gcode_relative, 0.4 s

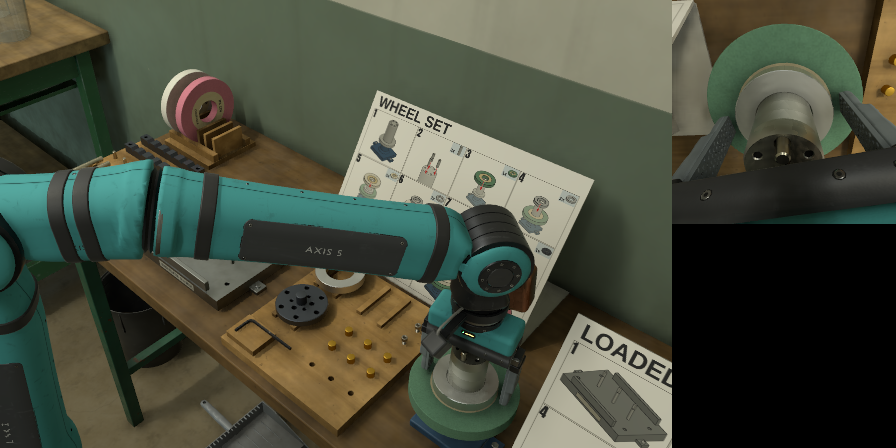R 375 -517 928, 0 -1 -100, 11 99 -1, 102. Base. Camera -211 -608 1644, 70 34 -62, 44 -90 0

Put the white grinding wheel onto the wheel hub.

G91 G1 X7.9 Y13.2 Z65.1 A0.1 B0.1 C2.5 S102.3
